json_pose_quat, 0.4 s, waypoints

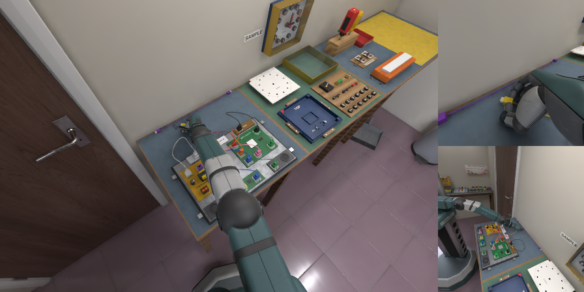R -71 834 -18, -53 36 -77, 55 83 1, 3, tips 19 33 105, 20 58 107, 6 44 74. Base. Head 77 58. Camera -45 239 743, 11 51 -85, 98 -22 0
{"arm": {"position": [-0.071, 0.834, -0.018], "rotation": [0.326, -0.271, -0.900, -0.103], "gripper": 0.003, "thumb": [0.019, 0.033, 0.105], "index": [0.020, 0.058, 0.107], "middle": [0.006, 0.044, 0.074]}, "base": [0.000, 0.000, 0.000], "head": [1.350, 1.019]}

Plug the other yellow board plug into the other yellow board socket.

{"arm": {"position": [-0.071, 0.833, -0.021], "rotation": [0.325, -0.275, -0.899, -0.104], "gripper": 0.000, "thumb": [0.021, 0.057, 0.091], "index": [0.023, 0.035, 0.091], "middle": [0.006, 0.044, 0.069]}, "head": [1.348, 1.019]}
